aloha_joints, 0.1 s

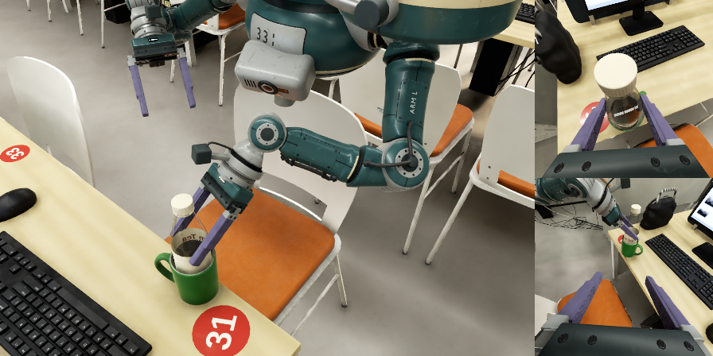R joints 6 51 10 141 -94 81 -12, 295 -137 983, 40 65 -65, 86 -51 1, 80. L joints 41 28 -51 109 -159 77 41, 460 78 883, 68 -19 -71, -27 -96 0, 59. Torso joints 517. Camera 721 473 1442, -57 -48 -67, -64 77 -1
[0.714, 0.480, -0.883, 1.905, -2.769, 1.343, 0.717, 0.74, 0.112, 0.896, 0.177, 2.461, -1.641, 1.415, -0.207, 1.00, 0.517]

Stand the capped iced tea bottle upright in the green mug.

[0.702, 0.480, -0.889, 1.894, -2.781, 1.324, 0.719, 0.67, 0.113, 0.895, 0.176, 2.460, -1.642, 1.414, -0.208, 1.00, 0.518]
